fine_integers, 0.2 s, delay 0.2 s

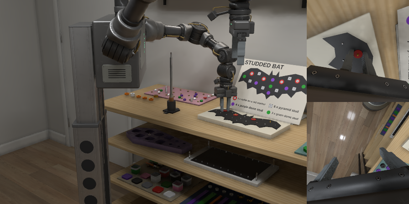R 477 -416 450, 0 0 -100, 0 100 0, 110. L 534 308 40, 0 0 -100, 97 26 0, 23. Base. Camera 286 -1647 679, -6 95 -29, 100 6 -2
47698,-41574,45002,-9,-31415,4,11000,53449,30809,3999,19147,24881,-27,2278,0,0,0

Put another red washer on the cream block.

47693,-41576,45001,-10,-31417,4,11000,53460,30803,3986,19143,24878,-20,3778,0,1,0
